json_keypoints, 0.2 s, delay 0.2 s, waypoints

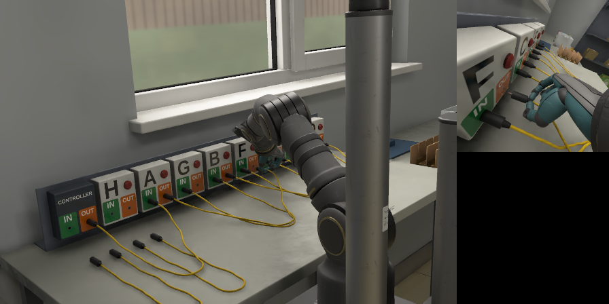R 587 -349 45, 41 -5 -91, -12 -99 0, 0, tips 14 30 91, 17 44 92, 5 38 52. Base. Camera -392 691 487, 72 -65 -25, -68 -73 -6
{"arm": {"points": [536.9, -343.4, 153.7, 587.7, -339.1, 44.6, 585.3, -359.0, 44.5], "thumb": [14.4, 29.8, 90.9], "index": [16.8, 44.2, 92.3], "middle": [5.3, 37.6, 52.3]}, "base": [0.0, 0.0, 0.000]}

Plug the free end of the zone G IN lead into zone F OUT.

{"arm": {"points": [546.3, -343.8, 155.8, 597.8, -339.3, 47.0, 595.4, -359.2, 46.9], "thumb": [15.5, 35.4, 88.3], "index": [17.3, 38.8, 89.6], "middle": [5.3, 37.6, 52.1]}}
